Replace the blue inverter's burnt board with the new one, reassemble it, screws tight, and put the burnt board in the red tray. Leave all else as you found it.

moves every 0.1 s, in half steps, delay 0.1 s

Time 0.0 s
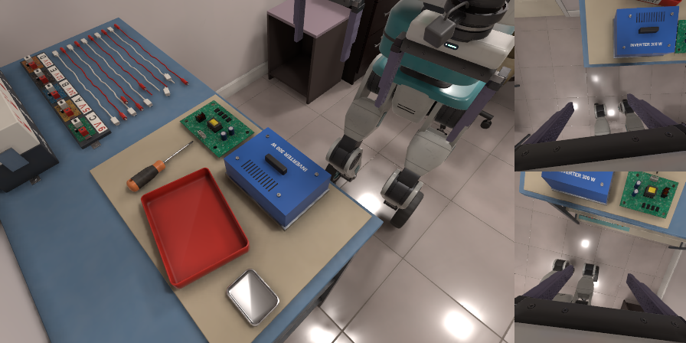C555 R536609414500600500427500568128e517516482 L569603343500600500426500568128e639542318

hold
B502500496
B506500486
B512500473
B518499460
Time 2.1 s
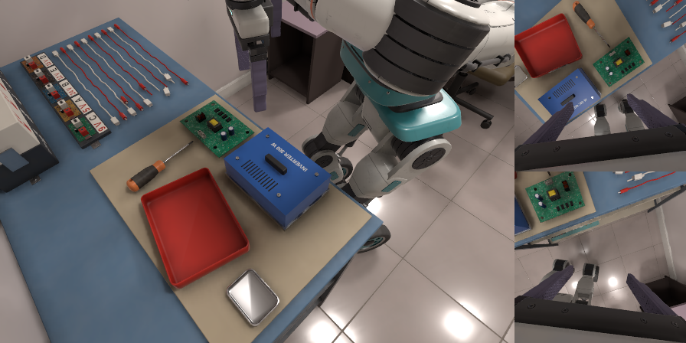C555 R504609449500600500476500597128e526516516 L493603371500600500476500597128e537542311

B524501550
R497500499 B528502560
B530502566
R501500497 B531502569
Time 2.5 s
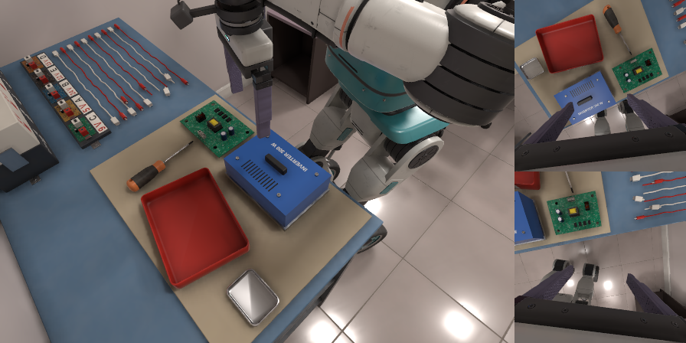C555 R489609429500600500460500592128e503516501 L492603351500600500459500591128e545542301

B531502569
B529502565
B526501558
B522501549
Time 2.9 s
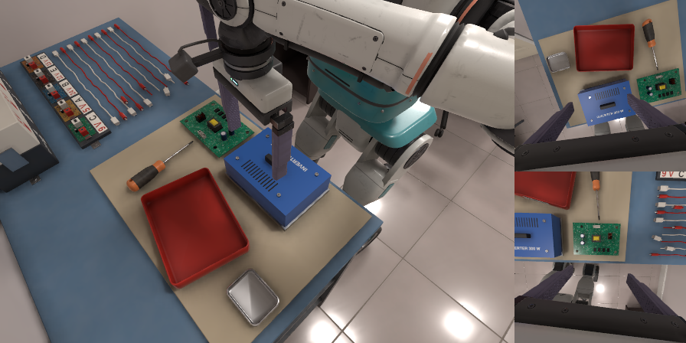C555 R478609405500600500443500582128e475516476 L495603329500600500443500582128e558542289

B516501536
B510500522
L501498502
R500500504 L499498503
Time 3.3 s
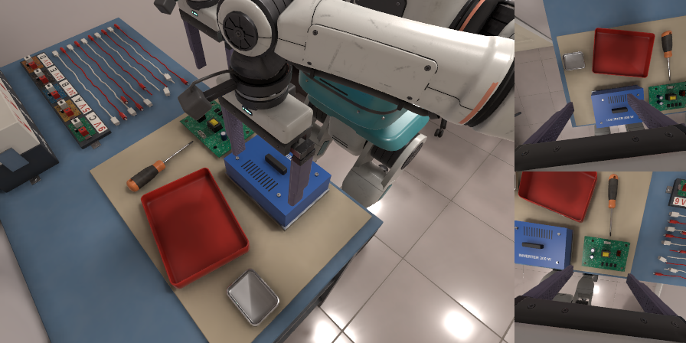C555 R473609389500600500434500575128e461516459 L499603316500600500434500575128e566542283

hold
L500500500
hold
hold
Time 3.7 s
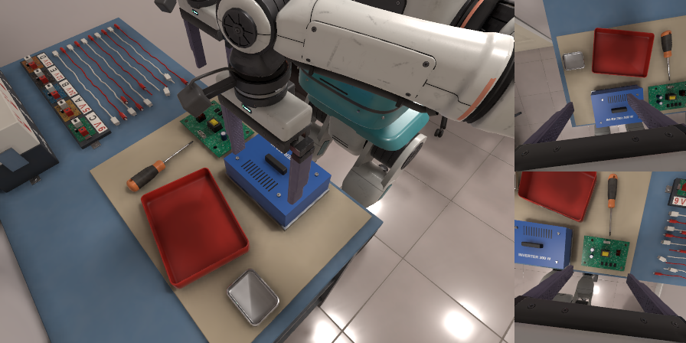C555 R473609390500600500434500575128e461516460 L499603316500600500434500575128e566542284

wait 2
R502500499499502498500
R504498500498508494500
R509498500496518491500e504500514
R514496498494526487500e508498518
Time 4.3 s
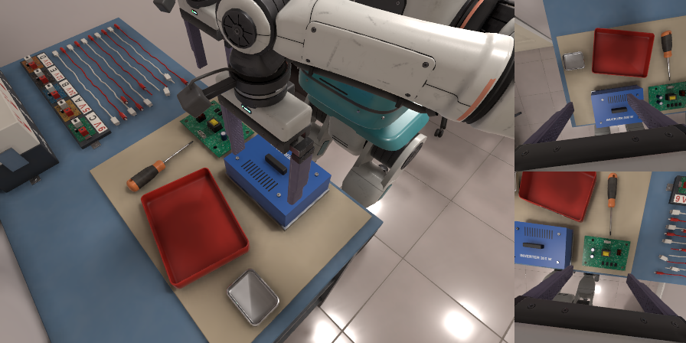C555 R473609390502600499436502577128e461516461 L498603316500600500434500575128e566542284

R519492494492534482500e507504525
R524488490488542477500e508508534
R526484484488550472500e508510538
R528478479487556466500e509512542
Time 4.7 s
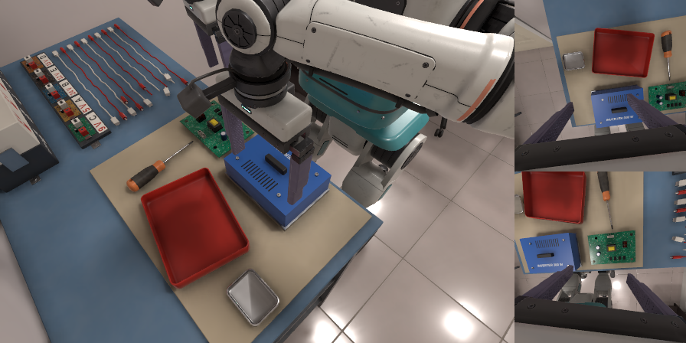C555 R477608389514599490459515590128e463517466 L498603316500600500434500575128e566542283

R526468469484564459500e512516547
R523458462483570451500e512522552
R518448455482574444500e511528554
R507436447484580437500e511534554
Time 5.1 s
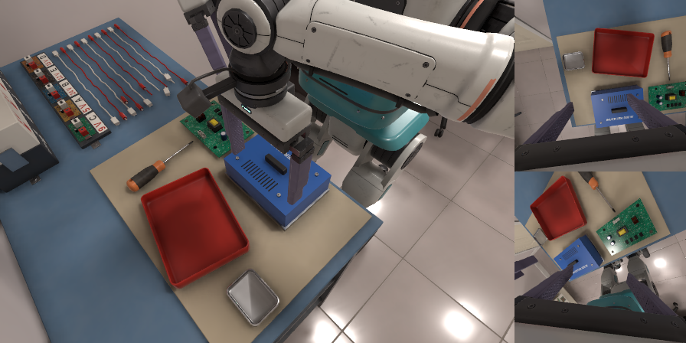C555 R483601382534588467513530594128e465520476 L498603316500600500434500575128e566542283

R495424443483582427500e511540554
R480412443482582418500e509548555
R462404449482580409500e507556551
R445404454484576398500e504562549
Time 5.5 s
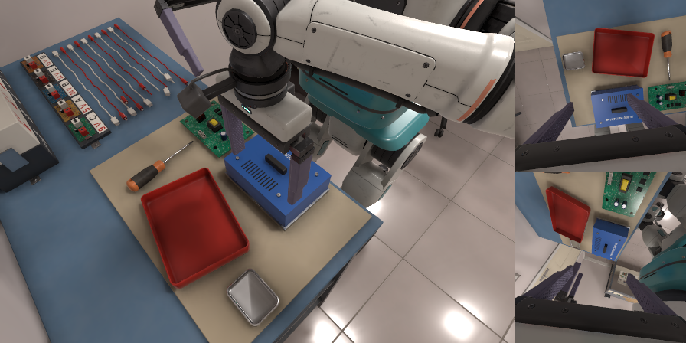C555 R482584370543559431579513560128e468529488 L498603316500600500434500575128e566542283

R427408462484572387500e500566539
R412420473487566379500e497570534
R403438483488558372500
R399462487489550365500
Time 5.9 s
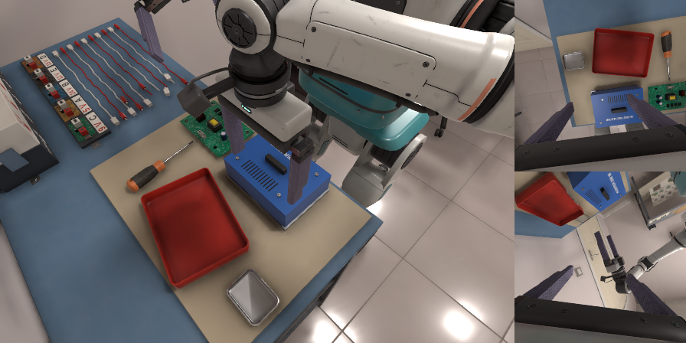C555 R466564362528517405580442513128e468543497 L498603316500600500434500575128e566542283

R403492488491540360500e482582508
R412524484494532356500e475586498
R429552476498526355500e471576484
R442580466505522356500e468568472
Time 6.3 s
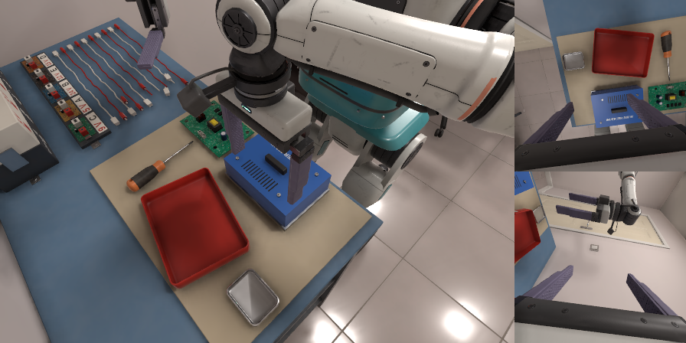C555 R447560360503496400502400505128e465560499 L498603316500600500434500575128e566542283

R455606456514518361500e460566458
R464626448523518372500e455560446
R477636447533518390500e453550431
R480634454541520413500e454532430
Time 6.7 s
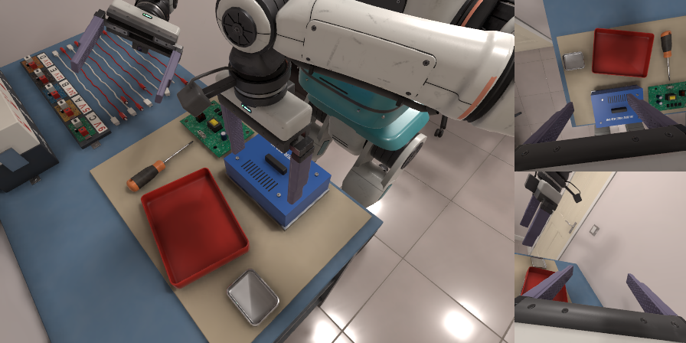C555 R436580351487509401413451507128e456575490 L498603316500600500434500575128e566542283

R487624466547518432500e457518427
R491610475549518446500e461512421
R495598485549516457500e466504421
R498584494551516467500e469496420
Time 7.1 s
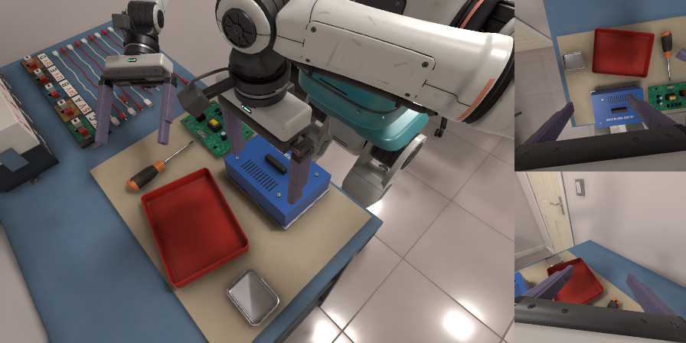C555 R432611341491551414403514518128e446580473 L498603316500600500434500575128e566542284

R500568504550516474500e474486426
R501554513548516479500e479478426
R502542519547514484500e484478433
R501528522545514487500e488472431
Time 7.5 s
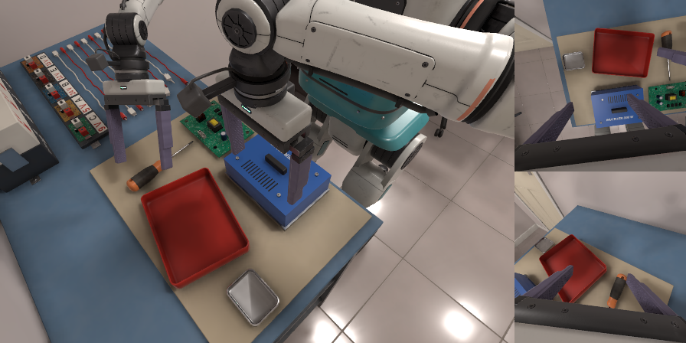C555 R432627341497580440411525537128e440578457 L498603316500600500434500575128e566542284

R500518526540516491500e492470440
R499508529537514495500e495468448
R497500528534512498500
R496494526530512500500
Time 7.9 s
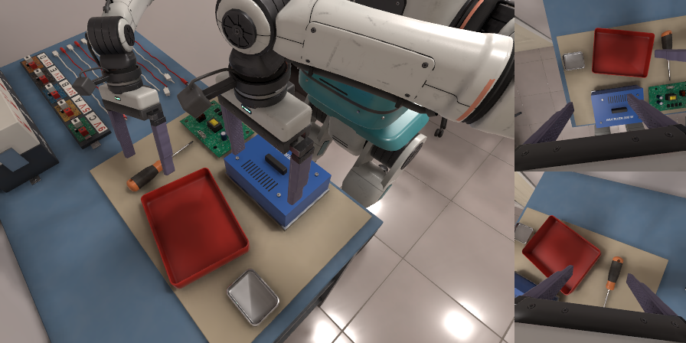C555 R432632347499595468418518554128e438571443 L499603316500600500434500575128e566542284

R498490525526512500500
R499488522522510501500e502474469 Le499500498
R496490517518508501500
R497492512513506501500
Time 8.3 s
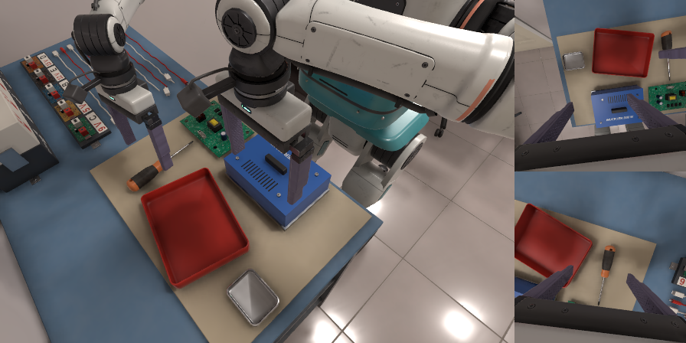C555 R431630352497599488423506564128e438566435 L498603316500600500434500575128e566542283

R500494509509504500500
R500494504505502502500
hold
hold
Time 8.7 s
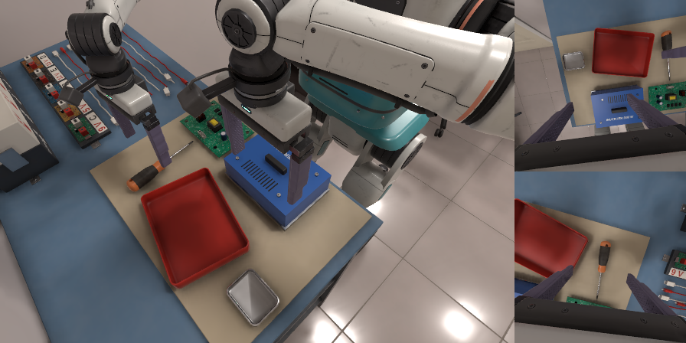C555 R431628354496600496425500567128e439564432 L498603316500600500434500575128e566542283

hold
hold
L500504504504500500500
L498508512511502500500e506502498
L498512520516502502500e507502497
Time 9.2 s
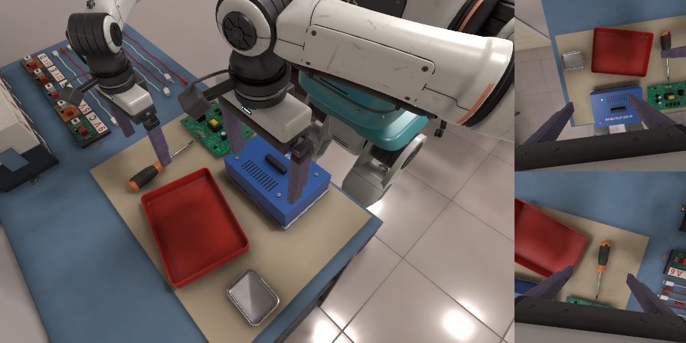C555 R431628354496600496425500566128e439564432 L498603317500600503434498575128e566543283

L495514528521502504500e510508493
L493518534528502503500e511514491
L489516540533500505500e510520489
L485512546538498507500e514522487
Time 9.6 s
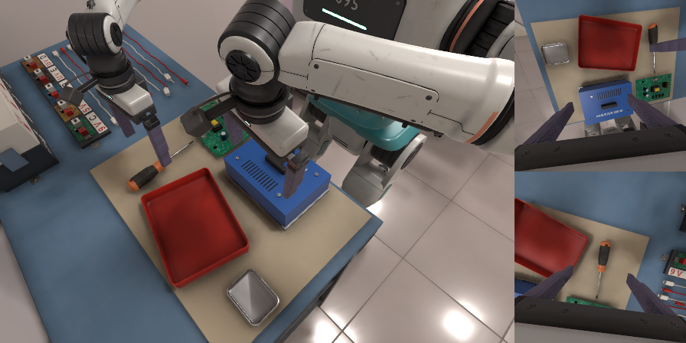C555 R431628354496600496425500566128e439564432 L497606323499598517435486575128e568544282

L480506548544496511500e520520487
L471498550548492514500e522522486
L462486549551486517500e522526486
L455472546552480519500e525524487
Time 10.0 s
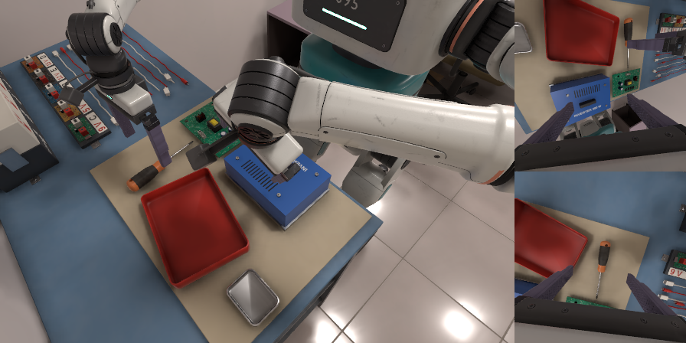C555 R431628354496600496425500566128e439564432 L492607335488584552435454560128e571549279

L448456540554474518500e523528488
L441442534557468517500e526524489
L437426525558462514500e522524490
L437412516560458507500e520526491
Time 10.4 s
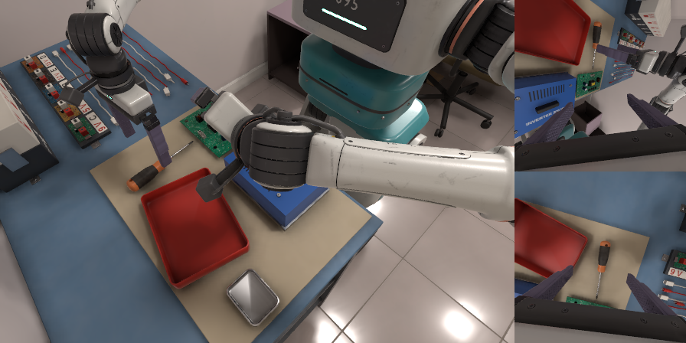C555 R431628354496600496425500566128e439564432 L479596343464553577434428519128e576554276

L441398510564456501500e523520492
L446390506569456494500e519518494
L452388501573460488500e515516495
L463392494576464480500e514518496
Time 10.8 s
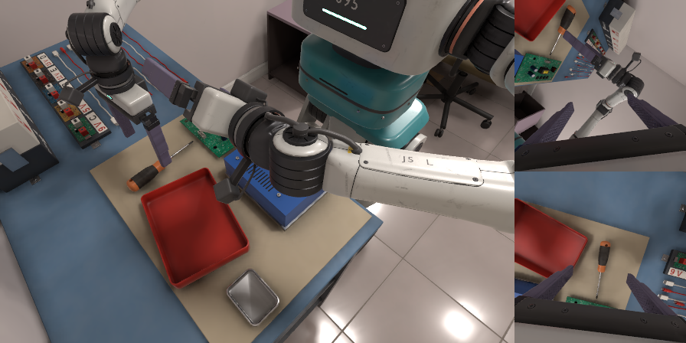C555 R431628354496600496425500566128e439564432 L467573346438515577435435461128e581559275

Re500496500 L473398492579470472500e507522497
L481412491581474465500e507520497
L487434490580478459500e507518497
L494460492578484453500e508514499
